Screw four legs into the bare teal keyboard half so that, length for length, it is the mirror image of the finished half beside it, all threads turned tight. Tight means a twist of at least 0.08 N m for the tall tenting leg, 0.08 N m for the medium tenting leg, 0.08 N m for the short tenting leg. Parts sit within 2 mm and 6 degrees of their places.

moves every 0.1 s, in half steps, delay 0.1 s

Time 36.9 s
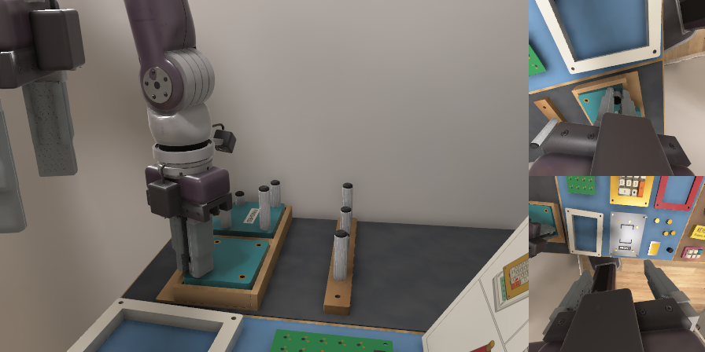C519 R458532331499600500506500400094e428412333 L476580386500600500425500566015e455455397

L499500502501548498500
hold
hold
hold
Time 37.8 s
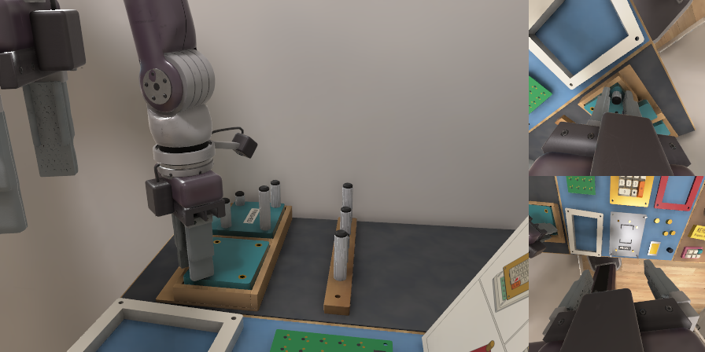C519 R458532331499600500506500400094e428412333 L476580387500600500448500586027e455456397

L503460506500472500500
L514456512500442500500
L526462519500412500503
L536474525500398500500
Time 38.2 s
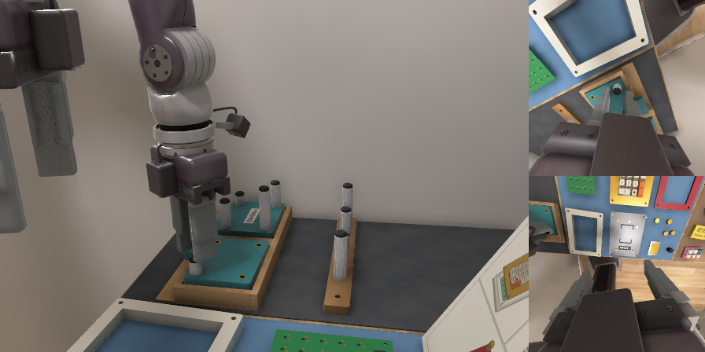C519 R458532331499600500506500400094e428412333 L478573388500600500430500571027e454450399

L543486529498396499505
L545494530498396499500
L544496532500396500500
L544498532500394500500
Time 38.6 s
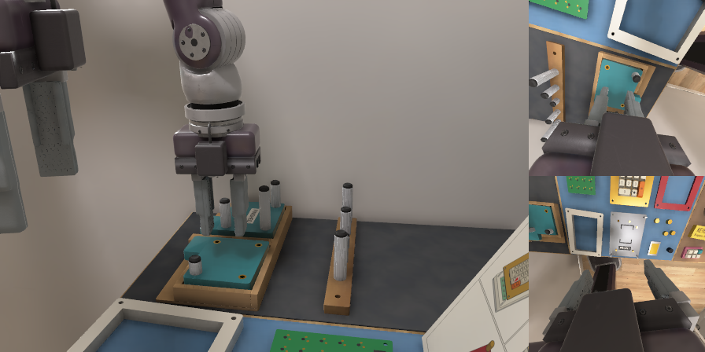C519 R458532331499600500506500400094e428412333 L487570393500600500400500503032e457449404

L543498529500394500504
L543498529498396499500
L545498530498396499500
L544498532500394500500
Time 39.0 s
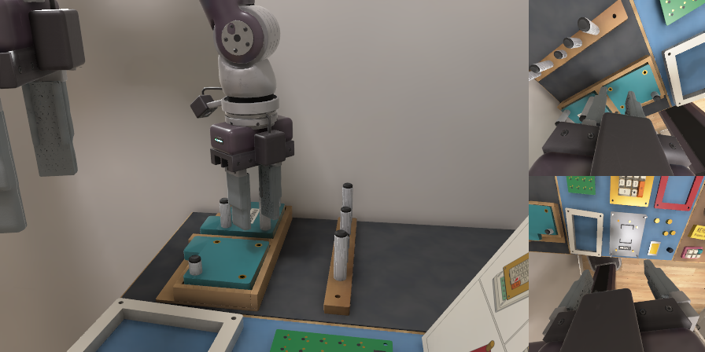C519 R458532331499600500506500400094e428412333 L496569399500600500427500431036e461452409

L544498532500394500504
L545498530501396498500
L545498530499396497500
L543498529499396497500
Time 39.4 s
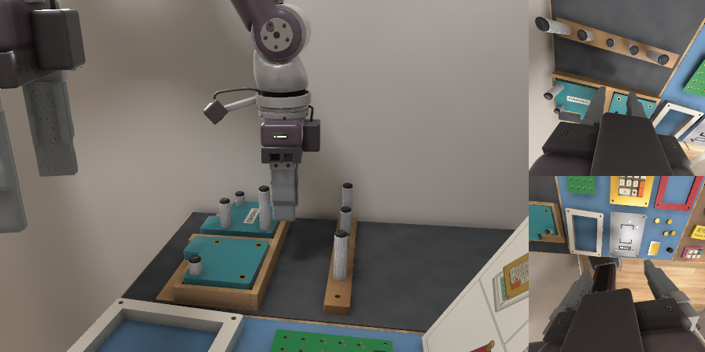C519 R458532331499600500506500400094e428412333 L507570406499600500497500400040e464456414

L543498529500396500500
L543498529500394500500
L545498530499394497500
L544498532499400497500
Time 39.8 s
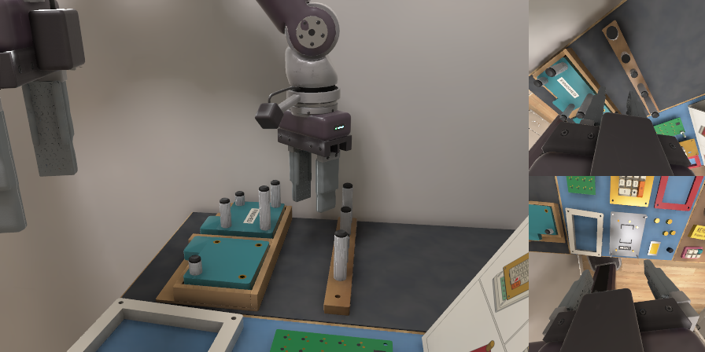C519 R458532331499600500506500400094e428412333 L516570412499600500568501427040e467462419

L543500529499412497500
L538506526501446498500
L529510521
L514508512
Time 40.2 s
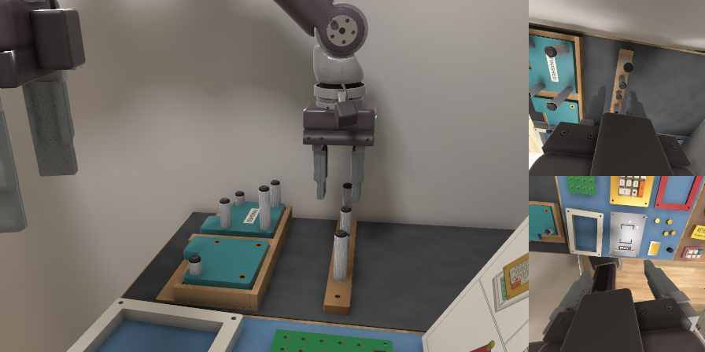C519 R458532331499600500506500400094e428412333 L526570418500600500598500479040e470470422

L503502504
hold
hold
hold
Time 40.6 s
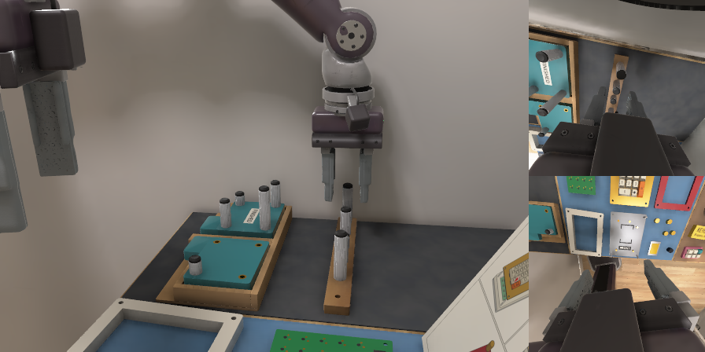C519 R458532331499600500506500400094e428412333 L528572420500600500598500479040e471473423

L498516499
L500534500500500500491
L498542499
L498540499498500499494
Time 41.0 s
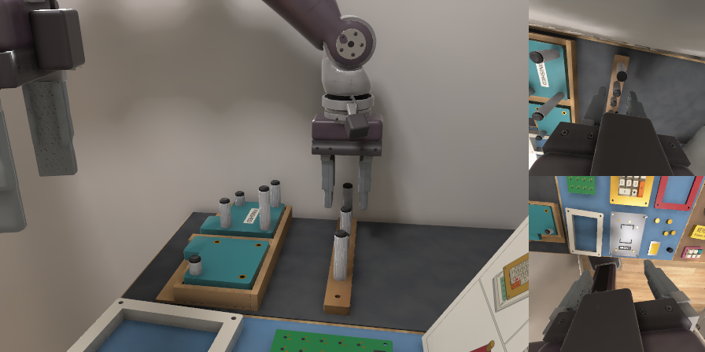C519 R458532331499600500506500400094e428412333 L528575420500600501598500479033e471477423

L498530499
L499520502
L497510501
hold
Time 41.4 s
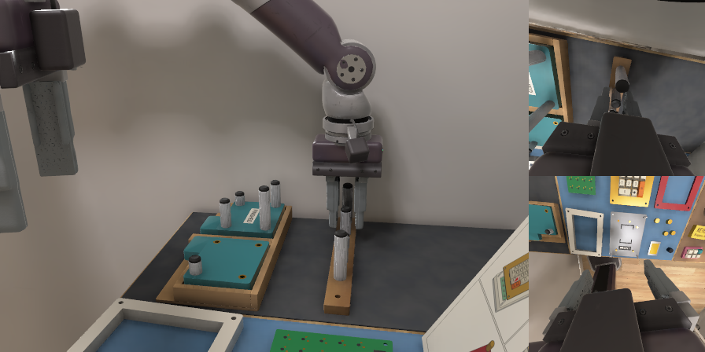C519 R458532331499600500506500400094e428412333 L528582420500600500598500479027e471484423

hold
L498498499500500500473
hold
hold
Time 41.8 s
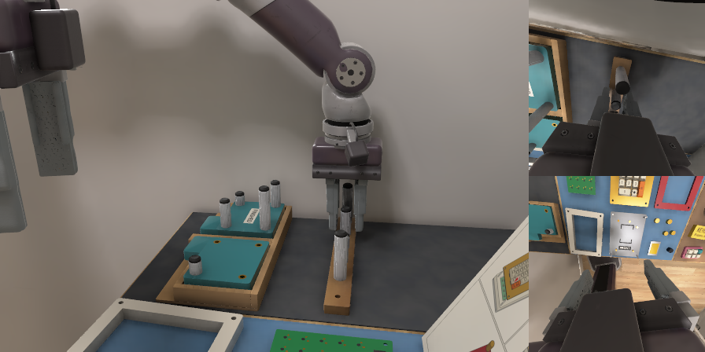C519 R458532331499600500506500400094e428412333 L528583419500600500598500479023e471485423

L499496502
hold
hold
hold
L498470499501496498500
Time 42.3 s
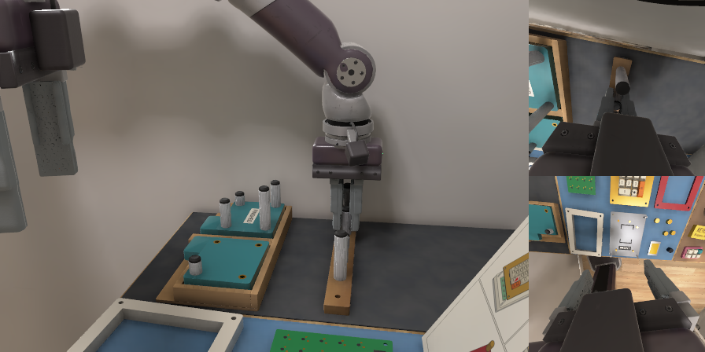C519 R458532331499600500506500400094e428412333 L528583420500600500598500479015e471485423

L498438499501492498500
L497410501500484500500
L489398499499476502500
L463408493499470502500
